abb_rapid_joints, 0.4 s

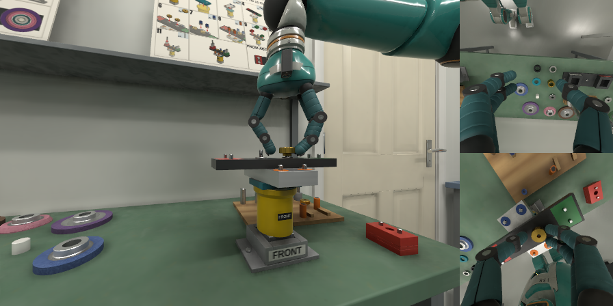R joints 113 78 -61 122 112 -99 -163, 400 -194 171, 0 0 -100, -56 -83 0, 28, tips 0 -23 145, 12 22 146, -12 23 147. L joints 144 90 -82 131 129 -96 -19, 320 210 233, 0 -1 -100, 4 100 -1, 64, tips 0 41 145, 12 -40 147, -12 -40 147. Torso joints 408. Base. Head -18 0. Camera 185 -28 159, 95 -31 0, -31 -95 0
T_ROB_R: MoveAbsJ [112.7,77.9,-60.6,122.0,111.7,-99.3,-162.6], vmax, fine, tool0;
T_ROB_R: g_MoveTo 28.2;
T_ROB_R: Set_thumb [0.0,-22.9,145.2];
T_ROB_R: Set_index [11.5,22.1,146.1];
T_ROB_R: Set_middle [-11.5,22.6,146.5];
T_ROB_L: MoveAbsJ [144.0,89.9,-81.7,131.0,128.9,-95.6,-19.0], vmax, fine, tool0;
T_ROB_L: g_MoveTo 63.9;
T_ROB_L: Set_thumb [0.0,41.1,145.2];
T_ROB_L: Set_index [11.5,-39.9,146.5];
T_ROB_L: Set_middle [-11.5,-39.9,146.6];
Set_torso [407.7];
Set_base [0.0,0.0,0.0];
Set_head [-18.0,0.1];

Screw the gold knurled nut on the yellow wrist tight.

T_ROB_R: MoveAbsJ [112.7,77.9,-60.6,122.0,111.7,-99.2,-162.5], vmax, fine, tool0;
T_ROB_R: g_MoveTo 19.3;
T_ROB_R: Set_thumb [0.0,-18.9,145.2];
T_ROB_R: Set_index [11.5,18.1,146.1];
T_ROB_R: Set_middle [-11.5,17.6,146.5];
T_ROB_L: Set_thumb [0.0,40.9,145.2];
T_ROB_L: Set_index [11.5,-39.4,146.5];
T_ROB_L: Set_middle [-11.5,-39.3,146.6];
Set_base [-0.2,0.2,0.0];
Set_head [-17.9,0.1];
